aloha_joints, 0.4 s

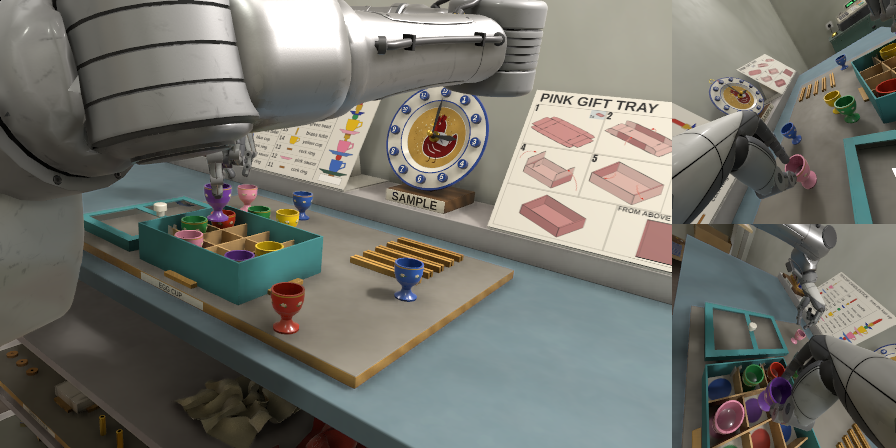R joints 87 46 -69 116 -116 74 -116, 526 8 145, 0 -1 -100, 89 46 0, 21, tips 14 25 134, 16 76 135, 7 48 68, -11 46 60. L joints 73 37 -49 53 112 -68 -57, 807 140 103, 4 -23 -97, -22 95 -23, 6, tips 16 -35 134, 17 -66 135, 6 -48 80, -11 -44 71. Torso joints 629. Camera -190 -458 349, 90 33 -29, 36 -93 7
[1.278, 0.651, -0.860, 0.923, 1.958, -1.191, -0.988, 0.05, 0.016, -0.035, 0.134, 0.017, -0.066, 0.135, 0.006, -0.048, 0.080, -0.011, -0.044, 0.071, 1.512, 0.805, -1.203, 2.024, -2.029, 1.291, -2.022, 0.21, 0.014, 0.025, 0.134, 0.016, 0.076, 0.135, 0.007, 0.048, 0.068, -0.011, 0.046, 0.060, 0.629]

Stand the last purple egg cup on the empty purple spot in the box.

[1.275, 0.646, -0.861, 0.919, 1.952, -1.187, -0.993, 0.06, 0.016, -0.035, 0.134, 0.017, -0.067, 0.135, 0.006, -0.048, 0.080, -0.011, -0.043, 0.071, 1.504, 0.804, -1.207, 2.026, -2.043, 1.285, -2.017, 0.06, 0.015, 0.038, 0.131, 0.018, 0.064, 0.132, 0.007, 0.048, 0.068, -0.011, 0.046, 0.060, 0.629]
